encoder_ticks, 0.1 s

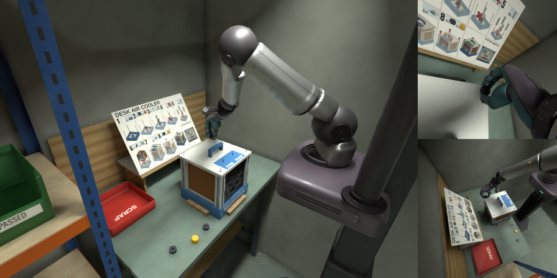R joints -31 55 -54 109 -73 -26 109, 572 -92 253, -1 1 -100, 93 -38 -1, 20, tips 15 29 124, 24 63 125, 6 63 126, -10 43 56, -22 42 51. Torso joints 921. Base. Camera -23 684 735, 55 -70 -46, -78 -62 1
1691,2671,1437,3288,1220,1751,3285,20,15,29,124,24,63,125,6,63,126,-10,43,56,-22,42,51,921,0,0,2048

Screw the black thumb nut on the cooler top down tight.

1683,2662,1450,3288,1187,1810,3362,5,16,44,120,22,54,123,6,55,122,-10,43,56,-21,42,51,921,0,0,2048
